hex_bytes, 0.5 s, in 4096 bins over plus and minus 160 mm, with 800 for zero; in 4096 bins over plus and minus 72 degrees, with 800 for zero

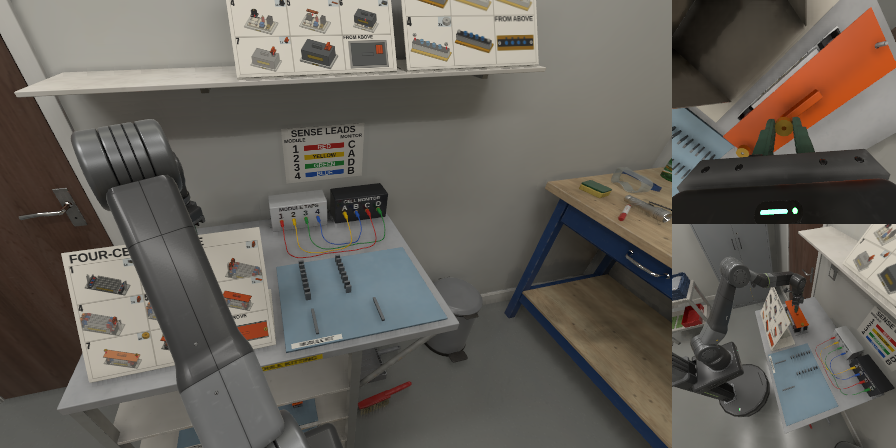R -405 552 679, 1 100 0, -92 1 39, 24. Base. Camera 711, 0 58 81, 100 0 0

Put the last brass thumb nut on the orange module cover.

B08CFA7997FC7FB422FFA800800800
